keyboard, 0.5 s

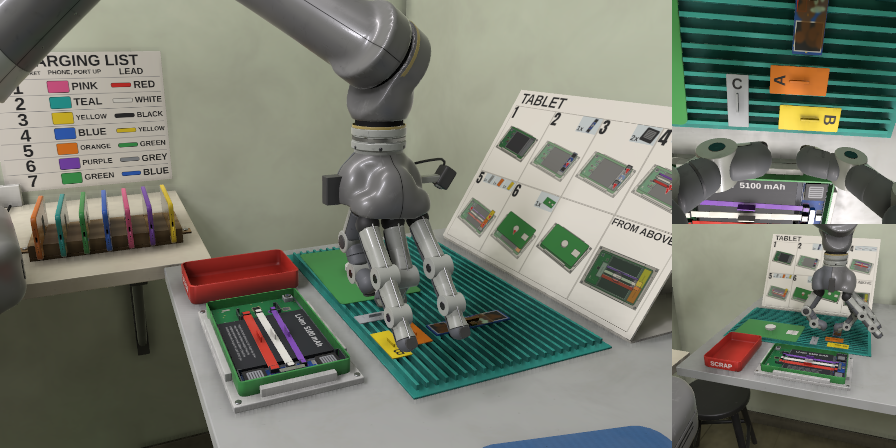R 46 290 612, 0 100 -2, 39 -2 -92, 17, tips 0 -21 158, 30 124 157, 0 19 160, -30 125 157. Camera 1152, 0 31 95, 100 0 0

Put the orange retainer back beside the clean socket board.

> d41 f5 w5 k1 q1
